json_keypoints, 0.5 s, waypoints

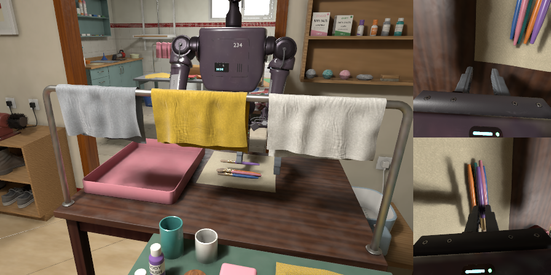R 408 92 56, 41 0 -91, 91 -1 41, 11. L 487 229 72, 18 0 -98, -98 0 -18, 35. Base. Camera 1380 200 510, -91 -22 -35, -24 97 0
{"right": {"points": [359.0, 91.4, 165.8, 393.6, 91.7, 49.8, 421.7, 91.3, 62.3]}, "left": {"points": [466.0, 229.1, 190.3, 459.8, 229.1, 67.3, 514.3, 229.2, 77.0]}, "base": [0.0, 0.0, 0.000]}

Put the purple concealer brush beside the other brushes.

{"right": {"points": [362.7, 92.3, 139.5, 398.5, 92.7, 24.1, 424.5, 92.4, 35.7]}, "left": {"points": [466.1, 229.0, 190.3, 459.9, 229.1, 67.3, 514.4, 229.2, 77.0]}}
